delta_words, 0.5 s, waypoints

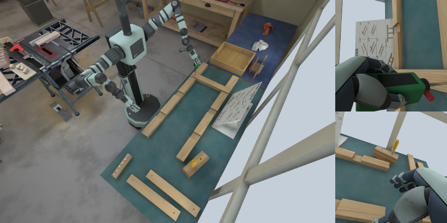R -240 905 639, 38 89 25, 55 0 -83, 80, tips 13 -7 104, 18 86 105, 3 86 105, -11 86 102. L 234 999 1167, 47 88 8, -28 6 96, 36, tips 12 -19 106, 21 -68 106, 3 -68 107, -11 -86 104. Base. Camera 1206, -2 84 54, 100 2 0

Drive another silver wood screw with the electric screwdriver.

R right 1 down 1 tipaway 0 open 1t500500500i500500500m500500500r500501500 L down 15 away 1 cw 1 tipleft 1 close 15t501463486i499518497m501512497r501500498 B500500500
